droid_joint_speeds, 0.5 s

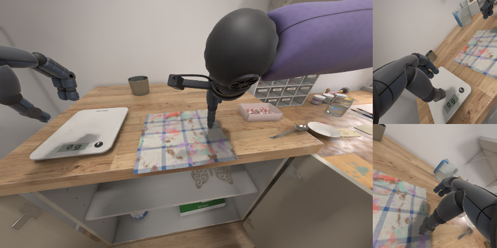R joints 79 28 -95 112 23 -101 111, 516 -129 73, 23 -7 -97, 87 -43 24, 82, tips 17 -9 105, 26 89 106, 7 89 106. L joints 62 57 -66 132 33 -70 59, 472 187 137, 22 -6 -97, -93 28 -23, 40, tips 17 -12 106, 26 -68 107, 7 -68 107. Torso joints 365. Head -9 36. Camera 239 -13 236, 80 -12 -58, -15 -99 0

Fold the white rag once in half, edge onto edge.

[0.06, 0.35, -0.24, 0.53, -0.41, 0.27, -0.25, 0.33, 0.000, 0.013, -0.001, 0.000, -0.024, -0.001, 0.000, -0.024, -0.001, -0.42, -0.40, -0.24, 0.18, -1.10, -0.30, 0.37, 0.52, 0.000, 0.000, 0.000, 0.000, 0.000, 0.000, 0.000, 0.000, 0.000, 0.000, 0.00, 0.00]
